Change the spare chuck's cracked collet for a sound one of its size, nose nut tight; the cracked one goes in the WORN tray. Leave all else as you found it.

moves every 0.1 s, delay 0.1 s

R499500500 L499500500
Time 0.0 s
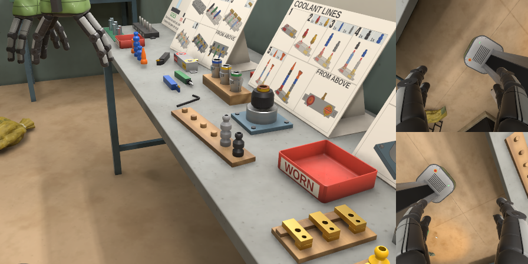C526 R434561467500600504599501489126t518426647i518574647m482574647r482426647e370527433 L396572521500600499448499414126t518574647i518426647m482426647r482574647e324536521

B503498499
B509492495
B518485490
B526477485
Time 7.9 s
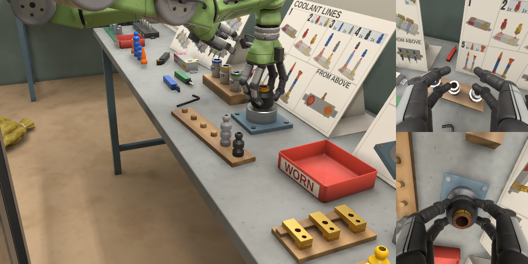C526 R541596499500600500581500559040t520473646i518528646m482527646r482473646e484528447 L522575549566557549559500419042t518529646i518471647m482471647r482529647e405538502

R499501499500497500500
R499501499500485500500
R499501499500465500500
R498501499500451500500e501492500 Le501501500
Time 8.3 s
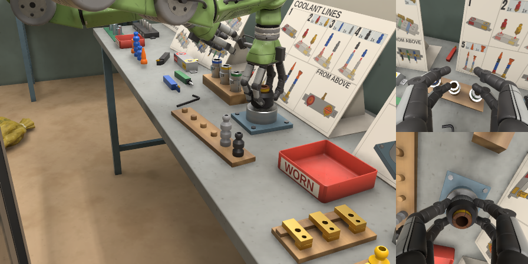C526 R541596499500600500570500572040t520473646i518528646m482527646r482473646e484527447 L522575549566557549559500419042t518529646i518471647m482471647r482529647e405538502

R498501499500446500500
R498501499500446500500
R498501498500447500500
R498501498500447500500
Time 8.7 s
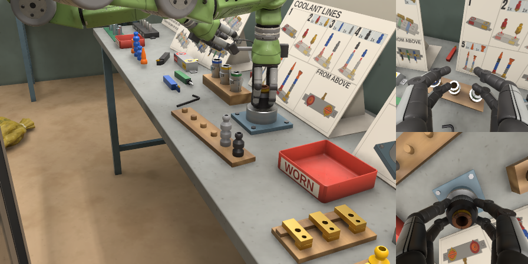C526 R542596499500600500508500600040t520473646i518528646m482527646r482473646e484525447 L522575549566557549559500419042t518529646i518471647m482471647r482529647e405538502

R498501498500447500500
R498501498500448500500
R498501498499448500500
R498501498500447500500
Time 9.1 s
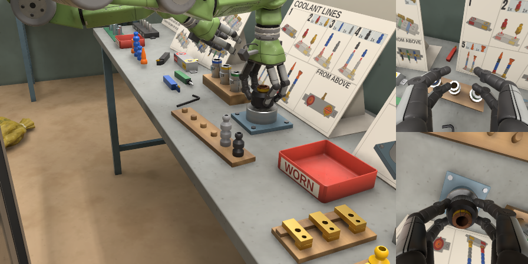C526 R541596499500600500427500569040t520473646i518528646m482527646r482473646e484523447 L522575549566557549559500420042t518529646i518471647m482471647r482529647e405538502

R498501498500447500500e501501500
R498501498500447500500
R499501498500448500500
R499501498500448500500e501502500
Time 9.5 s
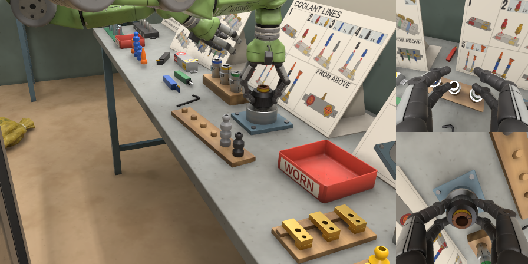C526 R541596499500600501400500495040t520473646i518528646m482527646r482473646e485522447 L522575549566557549559500419042t518529646i518471647m482471647r482529647e405539502

R499501498500447500500 Le501498500
R499501498500447500500e501499500
R499501498500448500500i501454476m501456477r501544477e500506499 Le501499500
R499501497500448500500i501454476m501456477r501543477
